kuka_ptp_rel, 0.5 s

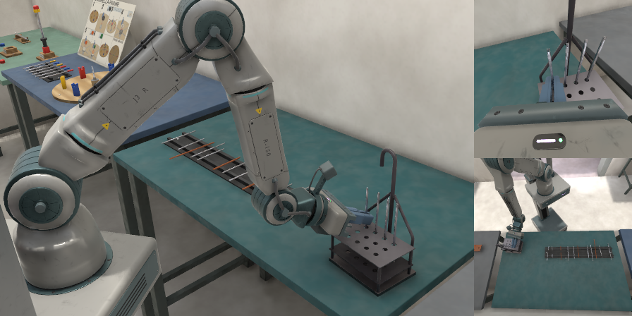R joints 62 46 -1 126 -11 -56 2, 363 -504 898, 55 -71 -44, -79 -61 0, 3. Torso joints 547. Base. Camera -561 -548 1522, 84 28 -46, 28 -96 -7

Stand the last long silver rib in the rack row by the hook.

PTP_REL {A1 0.01, A2 0.06, A3 0.00, A4 -0.04, A5 0.00, A6 -0.04, A7 -0.01}
GRIP(18.3)
